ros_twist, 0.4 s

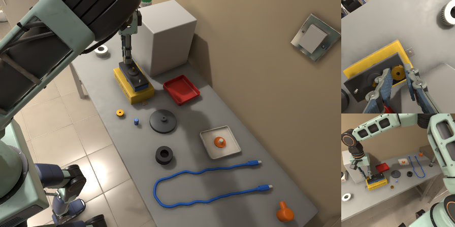R 497 250 121, 0 -1 -100, 28 96 -1, 25. Base. Camera 219 -313 675, 41 40 -82, 82 -56 14

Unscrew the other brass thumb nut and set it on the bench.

twist: {linear: {x: -0.024, y: -0.015, z: 0.060}, angular: {x: 0.00, y: 0.00, z: -0.17}}
gripper: {position: 0.016}
cmd_vel: {linear: {x: 0.000, y: 0.000}, angular: {z: 0.000}}
